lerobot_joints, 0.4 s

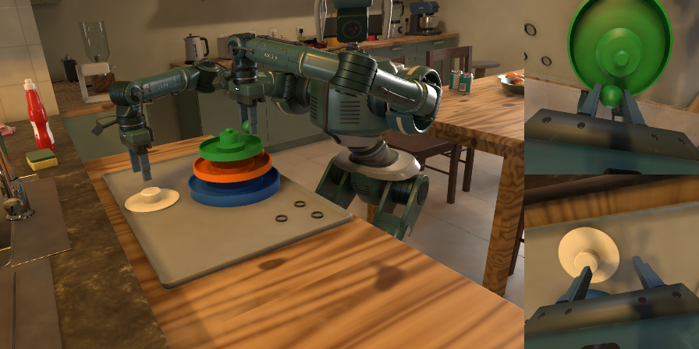R joints 106 21 -114 41 -66 90 -154, 628 -251 75, 0 0 -100, -17 -99 0, 74. L joints 111 0 -83 82 110 -99 71, 385 -81 163, 0 0 -100, -24 -97 0, 36. Torso joints 245. Base. Camera 1079 711 454, -63 -68 -38, -71 70 -7
{"right_j1.pos": 106.2, "right_j2.pos": 20.8, "right_j3.pos": -114.3, "right_j4.pos": 40.9, "right_j5.pos": -66.1, "right_j6.pos": 90.0, "right_j7.pos": -153.5, "right_grip.pos": 67, "left_j1.pos": 111.2, "left_j2.pos": 0.3, "left_j3.pos": -83.0, "left_j4.pos": 81.8, "left_j5.pos": 110.2, "left_j6.pos": -99.4, "left_j7.pos": 70.6, "left_grip.pos": 33, "t1.pos": 244.9, "forward.pos": 0.0, "left.pos": 0.0, "turn_left.pos": 0.0}

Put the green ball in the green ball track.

{"right_j1.pos": 106.2, "right_j2.pos": 20.8, "right_j3.pos": -114.3, "right_j4.pos": 40.9, "right_j5.pos": -66.1, "right_j6.pos": 90.0, "right_j7.pos": -153.5, "right_grip.pos": 67, "left_j1.pos": 108.5, "left_j2.pos": 0.8, "left_j3.pos": -84.6, "left_j4.pos": 84.4, "left_j5.pos": 108.0, "left_j6.pos": -97.1, "left_j7.pos": 71.6, "left_grip.pos": 45, "t1.pos": 244.9, "forward.pos": 0.0, "left.pos": 0.1, "turn_left.pos": 0.0}
